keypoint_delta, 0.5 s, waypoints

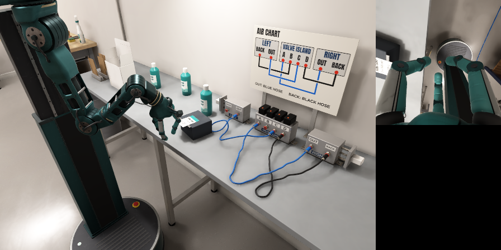R -127 584 832, 5 100 2, -93 6 -37, 36, tips 0 -26 153, 23 13 153, -23 13 153. Base. Camera 1575, -4 55 83, 100 7 0

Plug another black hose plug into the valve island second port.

R502501500504500502495500499t500499500i501500500m500500500 B392510387
